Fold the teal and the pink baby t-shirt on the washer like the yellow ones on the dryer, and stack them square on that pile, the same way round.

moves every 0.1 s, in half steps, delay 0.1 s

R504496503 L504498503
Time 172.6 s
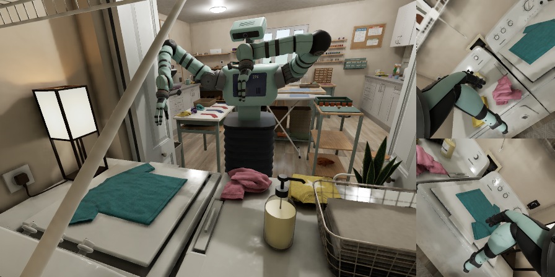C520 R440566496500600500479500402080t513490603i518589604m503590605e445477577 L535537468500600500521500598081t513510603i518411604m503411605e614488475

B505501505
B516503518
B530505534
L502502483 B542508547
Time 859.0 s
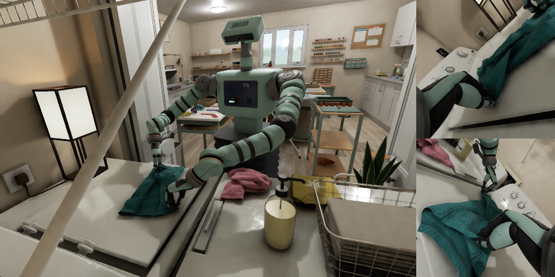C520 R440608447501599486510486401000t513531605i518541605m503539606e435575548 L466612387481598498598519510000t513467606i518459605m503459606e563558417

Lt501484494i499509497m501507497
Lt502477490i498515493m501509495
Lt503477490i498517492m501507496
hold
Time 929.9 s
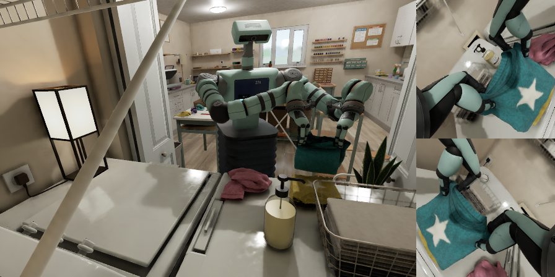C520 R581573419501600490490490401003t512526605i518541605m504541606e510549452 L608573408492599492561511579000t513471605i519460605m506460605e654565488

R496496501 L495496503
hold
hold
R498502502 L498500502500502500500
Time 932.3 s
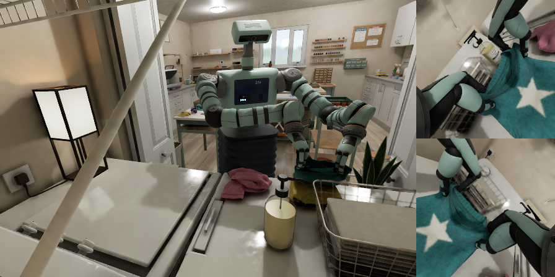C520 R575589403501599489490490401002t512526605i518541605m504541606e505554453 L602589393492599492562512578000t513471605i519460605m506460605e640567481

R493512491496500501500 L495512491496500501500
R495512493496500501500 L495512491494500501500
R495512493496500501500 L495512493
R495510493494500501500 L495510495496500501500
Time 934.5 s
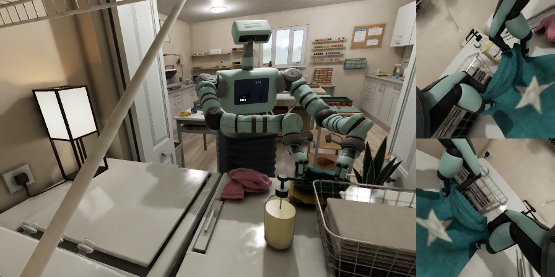C520 R573597397498598482490482402002t512526605i518541605m504541606e505557454 L600597387489598484561520577000t513471605i519460605m506460605e636570481

R496514497 L498512498496500499500
R496516497498500502500 L498516498
R496520497496500501500 L498520498496500501500
R498522500496500501500 L498522500
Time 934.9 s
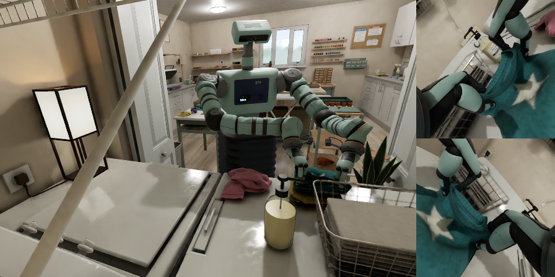C520 R572601396497598480491480402002t512526605i518541605m504541606e505558454 L600601386489598482561521577000t513471605i519460605m506460605e635571481

R498522500 L498522500
R496520499498500500500 L498520500498500500500
R496518501498500500500 L498518502496500501500
R498514502 L500514502
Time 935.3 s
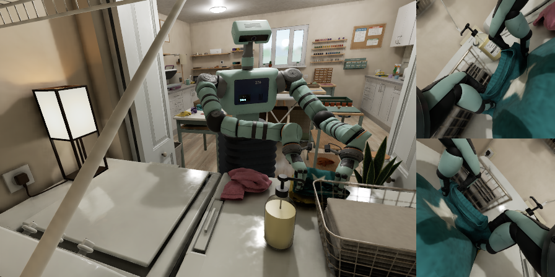C520 R572606396497598478491478403003t512526605i518541605m504541606e506560456 L599606385488597480561523576000t513471605i519460605m506460606e633572482

R498508502498500500500 L500508502
hold
hold
hold
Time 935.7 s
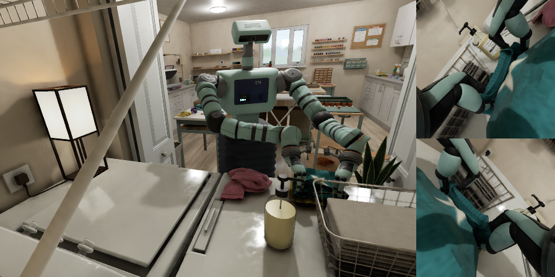C520 R572608396497597477491477403003t512526605i518541605m504541606e506561456 L599608385487597479561524576000t513471605i519460605m506460606e633573482

R498500500500500502500t503525490i497484492m500493495 L498498500t503475490i497515493m498507496
R498500498498500502500t502513495i499498498m499503498 L498498498498498500500t501488495i499502498m497496498
R499500496496500501500t501497499i500515501m499515500 L499500496496498501500t500506499i500485501m498484500
R497500495495500503500t500489500i500519501m499518500 L497500495495500503500t500514500i500480501m498479500
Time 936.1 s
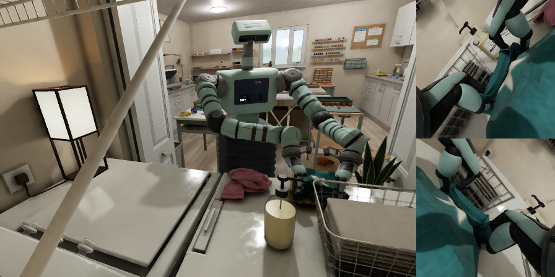C520 R572608395496597476491476403004t513527604i518544606m504545605e506561456 L599608385487597478560525576000t512471604i518458605m505457605e633573482

R497500495495500503500t500486501i499520499m500517500 L497498495496500501500t500516500i499478498m499482500
R497500495494500503500t500487501 L497498494494500501500t500515500i499486498m499490500
R495500495492500503500t500490500i500505499m500504500 L499498494492500503500t500511500i499495499
R495500495492500503500t500492500 L499496496492500503500
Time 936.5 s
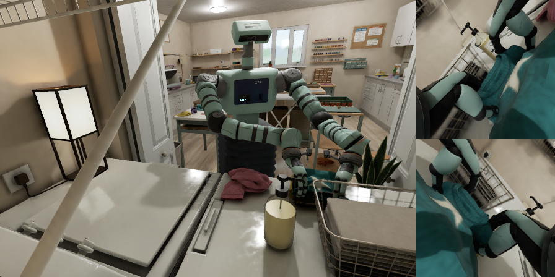C520 R571608393494596472491472404035t513516604i517564605m504563605e507561456 L599608383486596474559529575036t513485604i518436605m503437605e632573482

R495498495494500503500 L499498496494500503500i500501501
R494498497494500503500i500499500 L499498494494500503500
R494500497492500503500t499497500e500494498 L499498494494500503500t499495500i500502500m500501500
R495500495492500503500t499498500 L499496496492500503500t500487499i500506499m500504499
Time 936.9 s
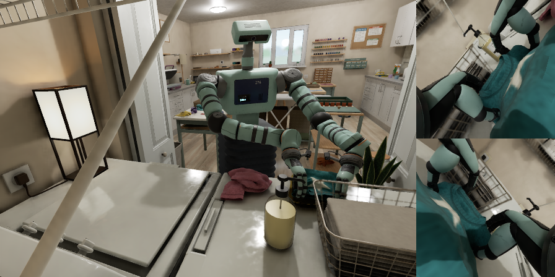C520 R570608392491594468492467406039t514512604i518564605m504564605e507561456 L599608381483594470559534573040t514489604i517437605m503437605e631574482

R492498497494500501500t499500500m500499499 L499496496t500480497i500509498m500506499
R492498499494500501500t500510499i500495499m500496499 L499496496494500501500t500485497i500508498
R494500497t501518497i499490498m500494498 L498496498494500501500t500494499i500504500m500504500
R494498497496500501500t501520496i499488498m500493499 L500496500496500501500t500501501i500501501
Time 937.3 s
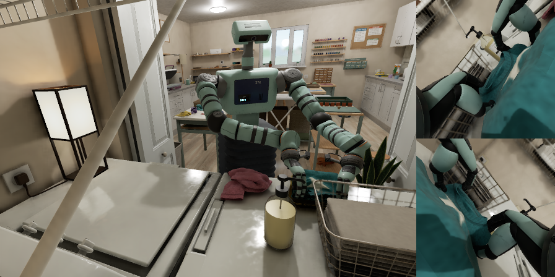C520 R569608391490593463492463408031t514517604i518561604m504561605e507560456 L599608380482592465558538572014t514471602i517445604m503442604e631574482

Rt500511498i500493499 L500494500t499504502i500499501
Rt500502500i500498500m500497500 Lm500501500
Rt499497502i500500501 Lm500501500
Rt499496502i500501501m500499501
Rt499496502 Lt500502501
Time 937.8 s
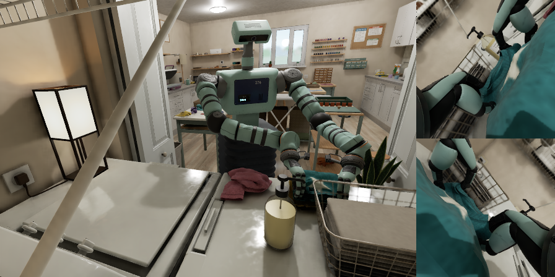C520 R569608391490592462492461408013t513529602i517553604m504555604e506561456 L599608379482592464558540571017t513474603i517445605m503445604e631575483

Rm500499501
hold
Rm500499500
Ri500500501 Lt500501500m500500501
Rt500495501i500504501m500503500 Lt500504500i500496501m500497501
R497496504t500489501i500510501m500510501 L498494502t500510501i500491501m500491501
R497494504t500486500i500512500m500513500 L500492502t500513500i500489500m500489500
R495492503t500487500i500510500 Lt499512500m500491500
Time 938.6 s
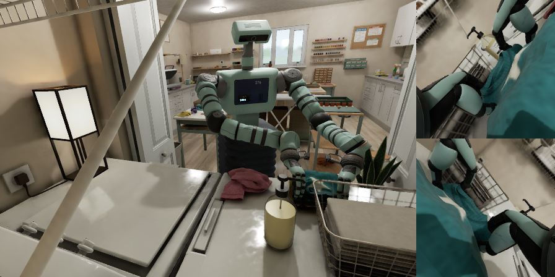C520 R569608391490592462492461408022t513523604i517558605m504558605e506560456 L599607379482592464558540571025t513478604i517441605m503441605e631575483

R495492503500498500500t500489500 L502492502t499509500
R493494505t500491500m500502500 L504492503t500507500
R493494505t499493500 L504492501
R493492505t500495500 L504492501
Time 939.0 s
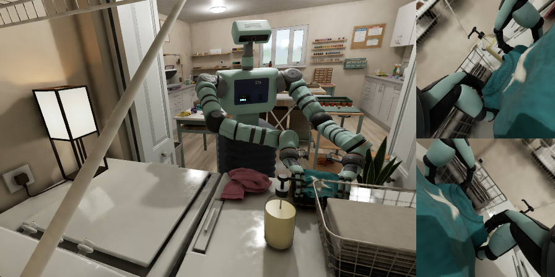C520 R568607391490592462493461408044t513510604i517568605m504567605e505560456 L600607379482592464558540571045t513490605i517433605m503433605e631574483

R491492505t500499500 L506492501
R489492507t500503500 L508492501t500499500
R487492508t500506500i500497500m500499500 L510492499t500495500i500502501m500502500
R485494508t501511500i500494500m500497500 L512494498t500489499i500506500m500504499
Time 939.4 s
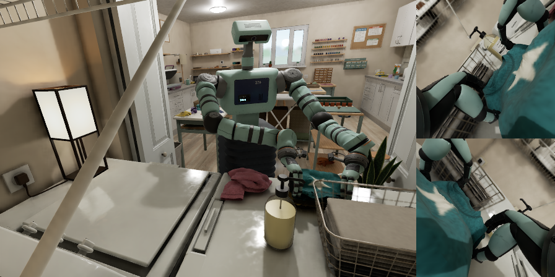C520 R566606392490592462493461408047t513508604i517568605m504567605e502561455 L601606379482591464558540571047t513492605i517433605m503433605e632573482

R481494507t500502500i501500500m500501500 L517494496t501485498i500509499m500506499
R479494509502500498500i500502500m500501500 L519494497t500490499
R478494511 L519492497502500500500t499506500i500494500m500496500
R480492511t500498500 L519490497502500498500t499510501
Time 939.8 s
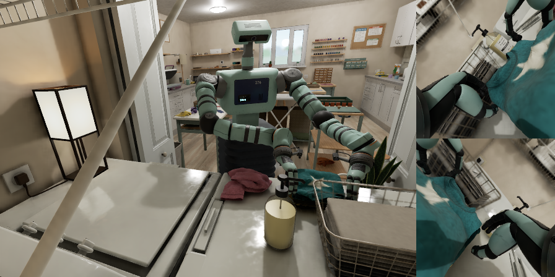C520 R563605393491592463493462408041t513513604i518566605m504567605e498561455 L605605377482592464558540571027t514479603i517441604m503438605e632572481

R484488512504500499500i500501500 L518488501505500497500
R488484514506500499500 L517482506506500497500
R491478519506500499500 L515476510506500497500
R491474521506500497500e486490496 L514472512506500497500
